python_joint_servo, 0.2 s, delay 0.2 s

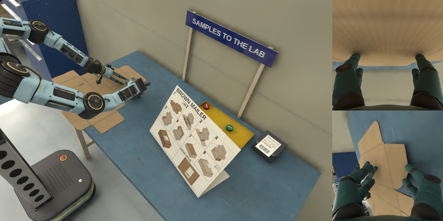R joints 44 27 -49 51 95 -54 103, 610 -152 50, 28 66 -70, -21 -67 -71, 66, tips 18 -38 131, 19 44 131, -19 42 131, -19 -38 131. L joints 68 6 -114 59 24 -46 7, 632 29 27, 72 -1 -69, 1 100 0, 112, tips 19 67 131, 19 -66 131, -19 -66 131, -19 66 131. Torso joints 775. Base. Camera 18 -972 956, 51 45 -73, 71 -70 6
right.servo_j([0.774, 0.478, -0.857, 0.888, 1.656, -0.950, 1.798])
right.gripper.move(0.066)
right.move_thumb(0.018, -0.038, 0.131)
right.move_index(0.019, 0.044, 0.131)
right.move_middle(-0.019, 0.042, 0.131)
right.move_ring(-0.019, -0.038, 0.131)
left.servo_j([1.182, 0.101, -1.982, 1.023, 0.418, -0.811, 0.128])
left.gripper.move(0.112)
left.move_thumb(0.019, 0.067, 0.131)
left.move_index(0.019, -0.066, 0.131)
left.move_middle(-0.019, -0.066, 0.131)
left.move_ring(-0.019, 0.066, 0.131)
torso.move(0.775)
base.move(0.000, 0.000, 0.000)

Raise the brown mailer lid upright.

right.servo_j([0.657, 0.540, -0.761, 1.028, 1.809, -0.891, 1.541])
right.gripper.move(0.052)
right.move_thumb(0.018, -0.038, 0.130)
right.move_index(0.019, 0.031, 0.131)
right.move_middle(-0.019, 0.035, 0.130)
left.servo_j([1.170, 0.092, -1.986, 0.998, 0.418, -0.797, 0.127])
left.gripper.move(0.101)
left.move_thumb(0.022, 0.064, 0.132)
left.move_index(0.019, -0.065, 0.132)
